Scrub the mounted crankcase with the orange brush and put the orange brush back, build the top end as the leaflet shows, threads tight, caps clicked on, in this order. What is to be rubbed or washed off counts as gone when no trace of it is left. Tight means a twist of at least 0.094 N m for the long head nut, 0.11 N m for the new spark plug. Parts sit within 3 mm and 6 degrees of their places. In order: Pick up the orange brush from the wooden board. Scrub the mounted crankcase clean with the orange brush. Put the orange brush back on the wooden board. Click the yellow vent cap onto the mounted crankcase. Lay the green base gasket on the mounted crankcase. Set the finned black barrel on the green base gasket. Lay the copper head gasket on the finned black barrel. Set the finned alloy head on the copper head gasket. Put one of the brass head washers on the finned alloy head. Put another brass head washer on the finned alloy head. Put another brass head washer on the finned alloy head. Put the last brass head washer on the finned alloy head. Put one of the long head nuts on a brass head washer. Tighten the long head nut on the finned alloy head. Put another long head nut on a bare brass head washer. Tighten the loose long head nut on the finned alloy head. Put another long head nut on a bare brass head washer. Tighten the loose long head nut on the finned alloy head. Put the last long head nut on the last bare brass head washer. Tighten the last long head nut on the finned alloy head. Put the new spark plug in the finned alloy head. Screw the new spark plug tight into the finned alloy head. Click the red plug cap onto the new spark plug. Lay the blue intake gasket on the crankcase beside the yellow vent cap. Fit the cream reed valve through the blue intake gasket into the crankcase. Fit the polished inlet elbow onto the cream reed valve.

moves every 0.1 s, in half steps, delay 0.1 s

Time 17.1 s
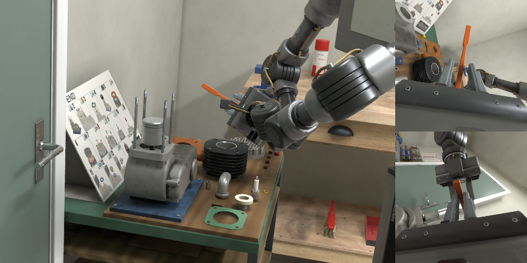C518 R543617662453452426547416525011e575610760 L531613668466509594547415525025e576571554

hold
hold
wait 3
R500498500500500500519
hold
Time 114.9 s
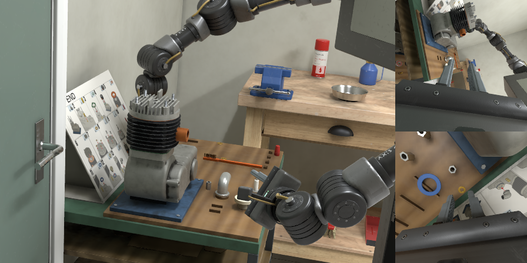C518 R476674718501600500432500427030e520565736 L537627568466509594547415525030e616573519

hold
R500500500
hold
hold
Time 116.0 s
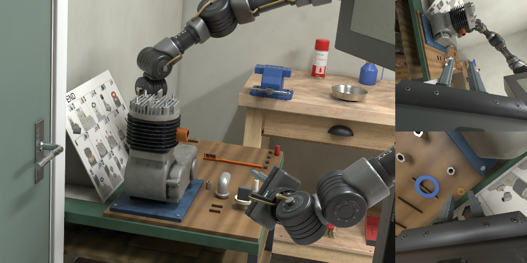C518 R476674718500600500432500427030e520566736 L537627568466509594547415525030e616573519

R498514501
R499526503501498502500
R501534502
R500530500
R500524500
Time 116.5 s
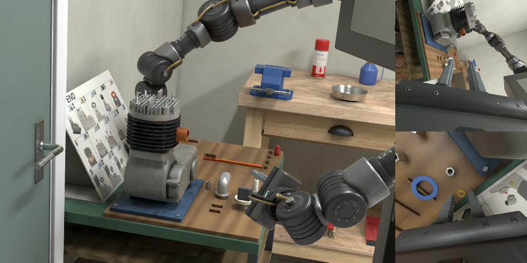C518 R476679718500600500433500426030e522570732 L537627568466509594547415525030e616573519

R500516500
hold
hold
hold
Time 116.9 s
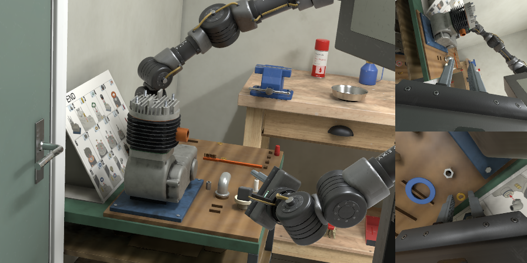C518 R476682718500600500433500426030e522572730 L537627568466509594547415525030e616573519

R500502500500500500483
hold
hold
hold
hold
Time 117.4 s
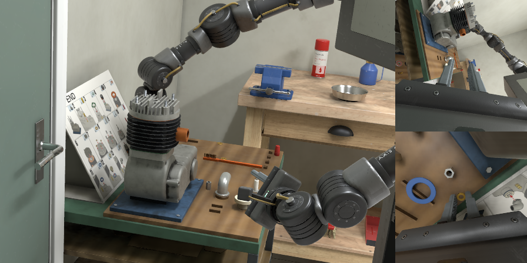C518 R476682718500600500433500426018e522572730 L537627568466509594547415525030e616573519

hold
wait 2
R500488500
R499472498500498500500
R495446491500488500500
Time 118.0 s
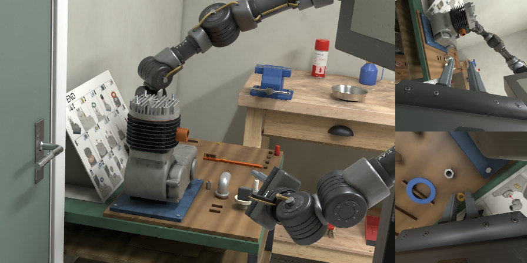C518 R476680718500600500433500426018e522571730 L537627568466509594547415525030e616573519

R492426479500476500500
R485408461500456500500
R480400448501438497500
R476396441501428497500
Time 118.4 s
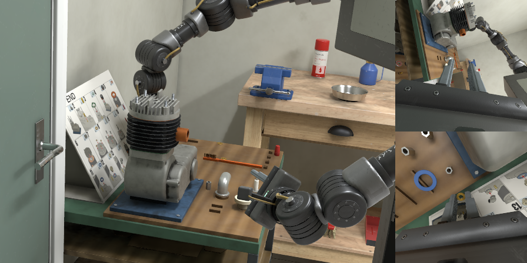C518 R473663712499600500455500411018e517557735 L537627568466509594547416525030e616573519

R474398437499428498500e473418463
R475400439500428500500
R475398439500428500500
R479398439500428500500
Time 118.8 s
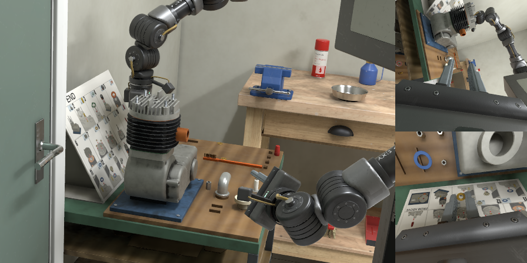C518 R468646701500600500496500400018e514545730 L537627568466509594547415525030e616573519

R481400437500428500500
R486400435500426500500
R494404432500428500500e500436453
R506408430500428500500e502438459
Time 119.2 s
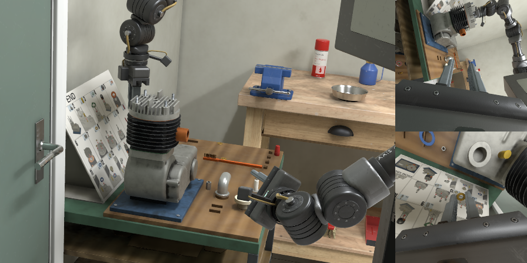C518 R465624687499600500549500413018e512528719 L537627568466509594547415525030e616573519

R518412427500428500500
R525412424500428500500
R533416422502428499500
R532424426502432499500
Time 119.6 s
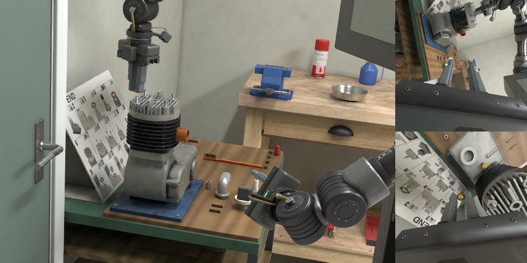C518 R469608673499600500584500445018e513515712 L537627568466509594547415525030e616573519

R530434431500440500500
R522458451499456498500e508478471
R517480466499470498500e503498480
R507504485499484498500e500508489
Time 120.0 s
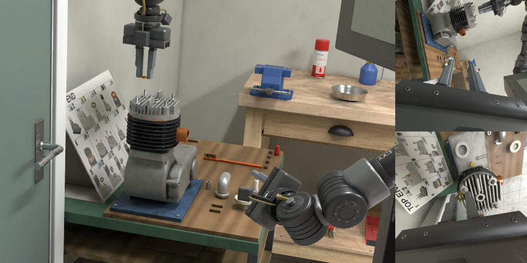C518 R474598662500600500597500475018e515509705 L537627568466509594547415525030e616573519

R502516495e498510494
R500518500
R500512500
hold
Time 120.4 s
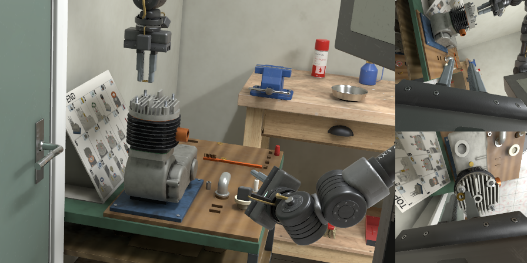C518 R474601661500600500598500478018e515511704 L537627568466509594547415525030e616573519

hold
hold
R501506502
R503514501
R502522499
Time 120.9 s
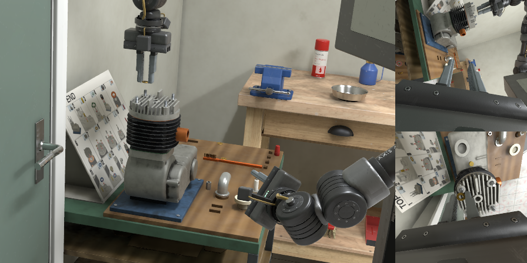C518 R474601661500600500598500478018e515511704 L537627568466509594547415525030e616573519

R502526499501500502500
R502526499
R502522499
R500520500
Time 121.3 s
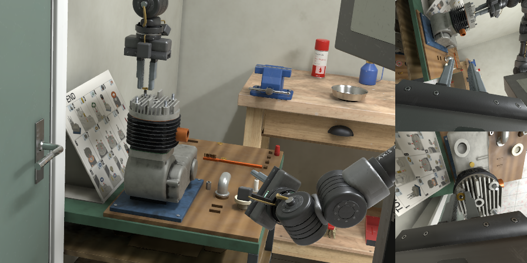C518 R475607661499600500598501478018e514514704 L537627568466509594547415525030e616573519

R501518502
R501514502
R500508500
hold
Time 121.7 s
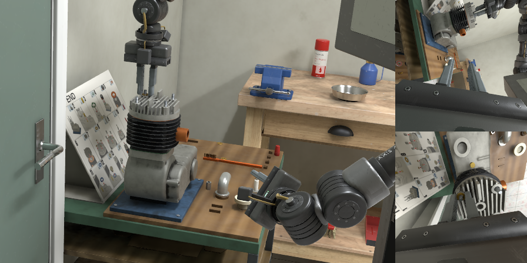C518 R475610661499600500598501478018e514516704 L537627568466509594547415525030e616573519

hold
R500502500500500500510
R500502500500500500507
hold
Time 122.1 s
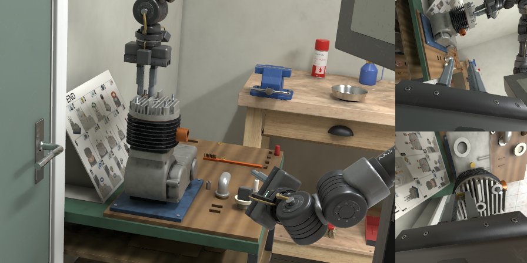C518 R475610661499600500598501478023e514516704 L537627568466509594547415525030e616573519

hold
R500498500
R501480502
R508462504500498500505
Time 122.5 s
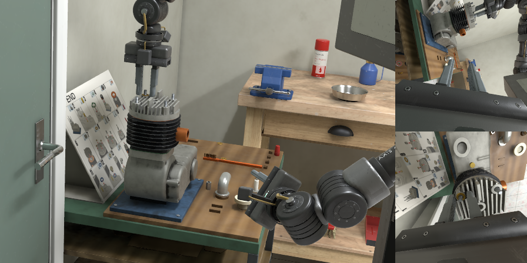C518 R475609661499600500598501478025e514516704 L537627568466509594547415525030e616573519

R538454511
R573462519500496500500
R598470527500494500500
R610478531499494498500
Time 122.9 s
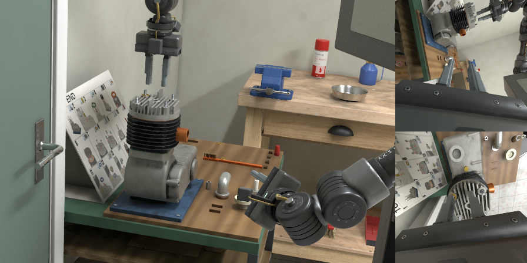C518 R484602664499600500598501480030e514510711 L537627568466509594547415525030e616573519

R614482532499494498500
R614488530501494497500
R609496528502492499500e507484540
R602510526501492497500e504494528
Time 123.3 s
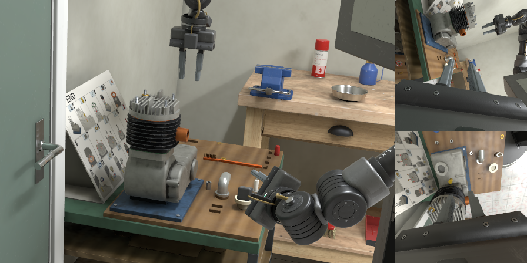C518 R508599670499600500599501485030e516505726 L537627568466509594547415525030e616573519

R595528524499492498500e500510517
R588548525501494497500
R577566523501494497500
R570582521501494497500
